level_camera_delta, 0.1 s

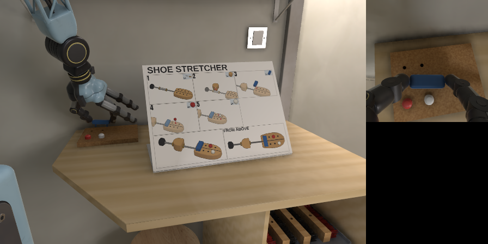R -298 237 790, 2 85 53, 100 -3 1, 58, tips 0 -40 175, 30 125 157, 0 41 186, -30 125 157. Base. Camera 318, 0 31 95, 100 1 0

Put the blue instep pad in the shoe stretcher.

R516502490497511498486t500502500i500500500m499495500r500500500 B500500500
